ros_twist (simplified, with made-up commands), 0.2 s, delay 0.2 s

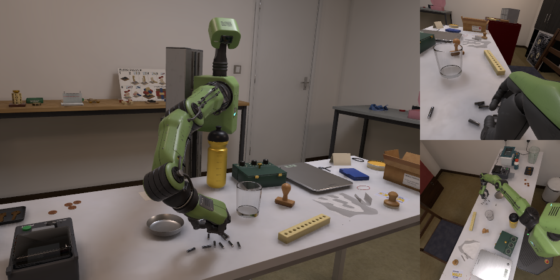R 210 -644 782, -12 42 -90, 94 35 4, 3, tips 18 33 107, 18 60 108, 6 43 74, -10 40 66. Base. Camera 403 -1352 1196, -27 93 -24, 96 28 4

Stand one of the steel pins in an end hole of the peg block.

twist: {linear: {x: 0.000, y: -0.003, z: -0.029}, angular: {x: 0.00, y: 0.00, z: 0.00}}
gripper: {position: 0.003}
thumb: {thumb_x: 0.000, thumb_y: 0.000, thumb_z: 0.000}
index: {index_x: 0.000, index_y: 0.000, index_z: 0.000}
middle: {middle_x: 0.000, middle_y: 0.000, middle_z: 0.000}
ring: {ring_x: 0.000, ring_y: 0.000, ring_z: 0.000}
cmd_vel: {linear: {x: 0.000, y: 0.000}, angular: {z: 0.00}}
